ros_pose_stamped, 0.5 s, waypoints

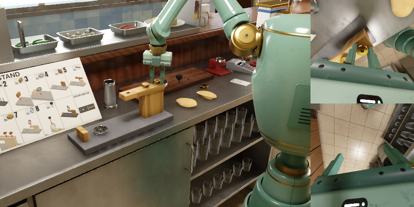R 335 -340 1183, 0 0 -100, 22 98 0, 110. L 66 570 1071, -1 1 -100, 0 -100 -1, 29. Base. Camera -1147 356 1557, 89 16 -43, 18 -98 1
right_pose: {position: {x: 0.3352, y: -0.3398, z: 1.1827}, orientation: {x: -0.108, y: -0.994, z: 0.000, w: 0.001}}
right_gripper: {position: 0.1100}
left_pose: {position: {x: 0.0655, y: 0.5698, z: 1.0706}, orientation: {x: -1.000, y: -0.001, z: 0.003, w: 0.006}}
left_gripper: {position: 0.0290}
base: {forward: 0.0000, left: 0.0000, turn_left: 0.000}

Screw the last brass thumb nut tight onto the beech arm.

right_pose: {position: {x: 0.3353, y: -0.3396, z: 1.1829}, orientation: {x: -0.108, y: -0.994, z: 0.000, w: 0.000}}
left_pose: {position: {x: 0.0657, y: 0.5699, z: 1.0703}, orientation: {x: -0.987, y: 0.163, z: 0.002, w: 0.007}}
left_gripper: {position: 0.0160}
base: {forward: 0.0001, left: -0.0001, turn_left: 0.000}
